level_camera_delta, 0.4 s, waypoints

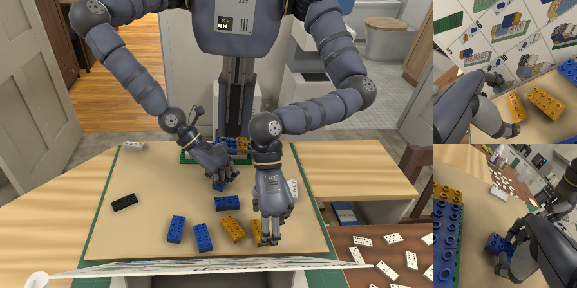R 25 592 539, 17 98 -9, 87 -20 -46, 12, tips 17 27 107, 18 64 108, 6 44 72, -10 40 64, -21 39 58. L 114 558 377, 0 100 0, -18 0 98, 72, tips 15 -3 124, 24 -90 125, 7 -90 125, -10 -40 66, -21 -39 60. Base. Camera 618, 1 65 76, 100 -2 0

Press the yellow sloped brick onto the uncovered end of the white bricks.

R496462512501522500488t500506497i501492497m500500496r500501496l500500498 L500500500500500500499t500500500i500499500m500500500r500500500l500500500 B500500500
